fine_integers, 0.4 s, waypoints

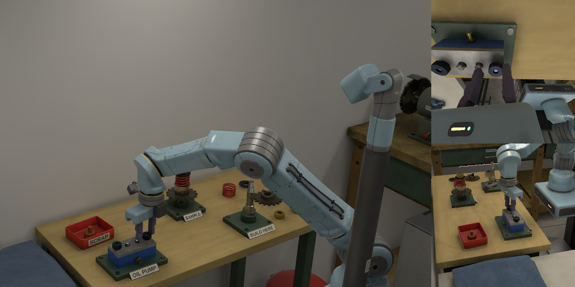R 495 362 81, 0 1 -100, 24 -97 -1, 36. Base. Camera -824 1228 1029, 71 -58 -40, -61 -79 6
49464,36187,8103,-31073,-3715,-63,3571,0,0,0

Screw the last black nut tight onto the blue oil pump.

49336,35865,9472,-30986,-3849,-208,3571,-3,0,1
